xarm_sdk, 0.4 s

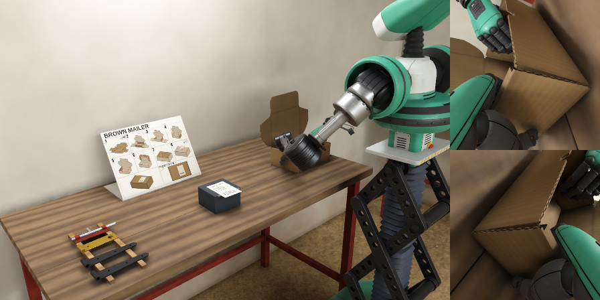R 502 -143 868, 46 -5 -89, -7 99 -9, 5, tips 15 36 124, 20 56 122, 4 56 124, -12 56 121, -27 57 109. L 486 90 882, 51 -6 -86, -12 98 -14, 14, tips 16 -32 122, 21 -61 123, 4 -62 123, -12 -63 121, -28 -65 109. Base. Camera -637 1364 1559, 72 -60 -34, -64 -76 -3
right.set_servo_cartesian([502.1, -143.4, 867.8, -174.3, 26.8, -173.6])
right.set_gripper_position(47)
right.move_thumb(15.3, 35.7, 123.9)
right.move_index(20.1, 55.7, 122.3)
right.move_middle(4.3, 56.4, 123.9)
right.move_ring(-12.2, 55.9, 120.9)
right.move_little(-27.1, 56.9, 109.3)
left.set_servo_cartesian([485.9, 89.6, 882.0, -170.7, 29.3, -168.7])
left.set_gripper_position(125)
left.move_thumb(15.7, -32.4, 122.4)
left.move_index(20.8, -61.2, 123.1)
left.move_middle(4.4, -61.8, 123.4)
left.move_ring(-12.3, -63.4, 121.4)
left.move_little(-27.8, -64.6, 109.1)
base.move(0.0, 0.0, 0.0)

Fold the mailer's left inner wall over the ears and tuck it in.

right.set_servo_cartesian([501.3, -148.6, 850.8, -173.4, 25.8, -173.2])
right.set_gripper_position(0)
right.move_thumb(16.2, 47.7, 120.1)
right.move_index(20.9, 55.8, 123.3)
right.move_middle(4.6, 55.6, 123.7)
right.move_ring(-12.1, 55.1, 120.3)
right.move_little(-27.2, 56.8, 109.3)
left.set_servo_cartesian([486.8, 88.9, 881.6, -170.6, 29.1, -168.8])
left.set_gripper_position(3)
left.move_thumb(19.6, -68.0, 105.5)
left.move_index(20.1, -43.4, 117.3)
left.move_middle(4.4, -51.0, 120.5)
left.move_ring(-11.9, -56.2, 120.5)
left.move_little(-27.9, -60.3, 109.1)
base.move(0.0, 0.1, 0.0)
